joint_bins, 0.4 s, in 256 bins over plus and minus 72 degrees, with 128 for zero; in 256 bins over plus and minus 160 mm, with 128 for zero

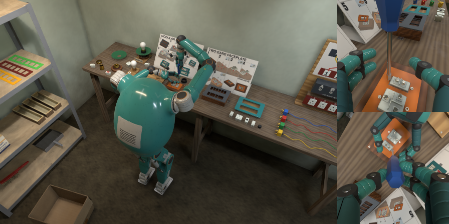R joints 113 32 -68 78 99 -97 26, 496 27 1043, 1 3 -100, 70 71 3, 14, tips 0 -15 145, 12 17 146, -12 15 146. L joints 34 34 -17 113 75 -51 56, 492 31 916, 37 -87 -33, -92 -39 -1, 50, tips 0 34 145, 12 -33 147, -12 -33 147. Torso joints 450. Base. Camera -874 -666 2171, 59 34 -73, 50 -87 0

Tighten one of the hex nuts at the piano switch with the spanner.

126 127 131 126 126 125 41 1 128 128 128 128 128 128 128 128 128 128 128 128 128 128 128 128 102 128 128 128 128 128 128 128 128 128 128 128 128 128
